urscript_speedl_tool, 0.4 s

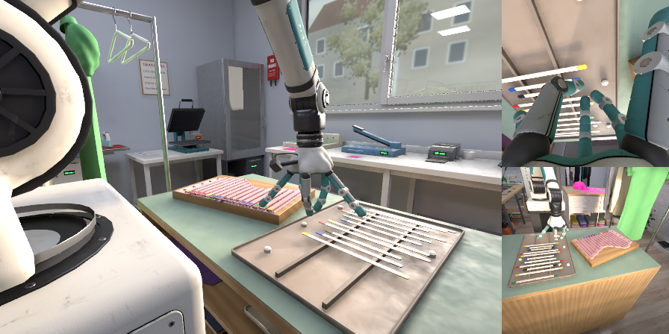R 141 223 565, 5 100 -2, 42 0 91, 17, tips 0 -17 147, 112 -36 130, 10 14 147, -10 13 147, -111 -36 131. Base. Camera 299, 0 21 98, 100 2 0

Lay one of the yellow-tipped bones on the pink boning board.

speedl(in_tool([-0.136, -0.008, 0.006, 0.04, 0.02, 0.69]), a=5)
rq_move(227)
set_thumb([0.000, 0.000, 0.000])
set_index([0.000, 0.000, 0.000])
set_middle([0.000, 0.000, 0.000])
set_ring([0.000, 0.000, 0.000])
set_little([0.000, 0.000, 0.000])
set_base([0.000, 0.000, 0.000])
